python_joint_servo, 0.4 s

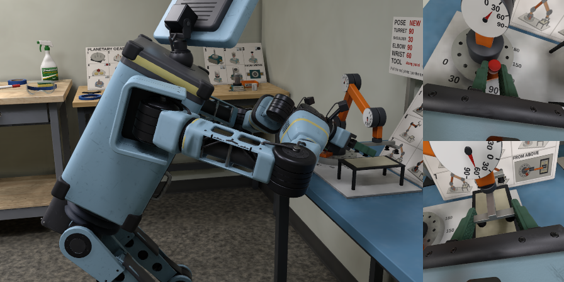R joints 103 28 -77 108 -162 77 -111, 649 -72 104, 88 11 -46, 14 -99 5, 64. L joints 88 24 -62 114 14 -106 73, 587 129 62, 74 19 -64, 25 -97 -1, 20. Torso joints 368. Base. Camera 152 -1373 500, 4 96 -27, 100 -5 -1
right.servo_j([1.796, 0.492, -1.341, 1.883, -2.826, 1.342, -1.933])
right.gripper.move(0.064)
left.servo_j([1.531, 0.424, -1.075, 1.995, 0.248, -1.858, 1.273])
left.gripper.move(0.020)
torso.move(0.368)
base.move(0.000, 0.000, 0.000)

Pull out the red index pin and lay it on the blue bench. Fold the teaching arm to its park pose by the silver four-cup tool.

right.servo_j([1.985, 0.415, -1.378, 1.863, -2.732, 1.513, -2.135])
right.gripper.move(0.054)
left.servo_j([1.561, 0.419, -1.035, 2.017, 0.282, -1.898, 1.252])
left.gripper.move(0.000)
